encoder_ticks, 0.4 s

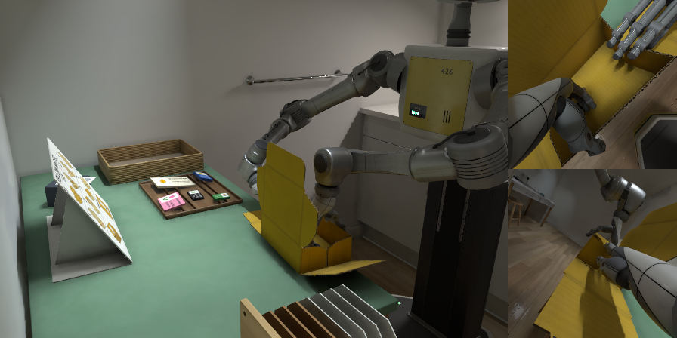R joints 30 53 -46 95 120 -49 -77, 543 -181 794, 3 43 -90, 5 90 43, 42, tips 31 105 101, 28 161 96, 4 166 110, -19 159 102. L joints 67 36 -87 108 62 -74 75, 524 37 833, -49 13 -86, -83 22 50, 64, tips 11 -4 133, 24 -83 135, 6 -86 134, -12 -85 132. Torso joints 756. Base. Camera 1198 840 1396, -46 -83 -33, -88 48 0
2393,2654,1524,3124,3413,1486,1174,42,31,105,101,28,161,96,4,166,110,-19,159,102,2815,2456,1063,3282,2755,1206,2903,64,11,-4,133,24,-83,135,6,-86,134,-12,-85,132,756,0,0,2048

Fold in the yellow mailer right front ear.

2406,2657,1497,3126,3384,1496,1208,27,30,105,101,32,148,112,4,166,110,-24,144,117,2817,2476,1067,3324,2724,1199,2925,80,11,-4,133,25,-101,135,6,-100,135,-12,-99,132,754,0,0,2048
